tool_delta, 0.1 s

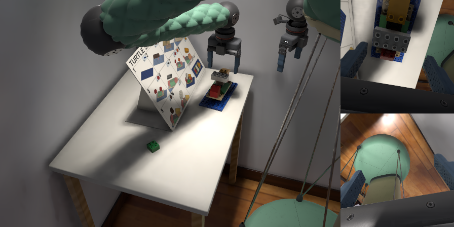R 406 696 1093, 0 100 0, 70 0 71, 110. L 163 710 1096, 0 100 0, 89 0 -45, 90. Base. Camera 1548, -3 65 76, 100 5 0

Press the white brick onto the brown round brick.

R500500500500500500500 L483537467500500500500 B500500500
